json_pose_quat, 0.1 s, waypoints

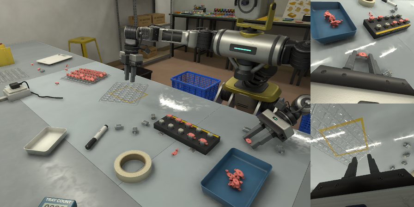R 447 -378 110, 18 0 -98, 0 100 0, 31. L 405 194 17, 67 -47 -57, -58 -81 -1, 34. Base. Camera 1046 352 486, -64 -60 -48, -68 73 -2
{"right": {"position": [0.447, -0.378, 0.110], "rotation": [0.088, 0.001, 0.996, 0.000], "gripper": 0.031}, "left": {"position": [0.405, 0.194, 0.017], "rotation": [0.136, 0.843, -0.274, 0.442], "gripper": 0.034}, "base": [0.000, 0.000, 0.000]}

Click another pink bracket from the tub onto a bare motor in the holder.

{"right": {"rotation": [0.085, 0.000, 0.996, 0.000]}, "left": {"position": [0.404, 0.195, 0.016], "gripper": 0.042}, "base": [0.000, 0.000, -0.001]}
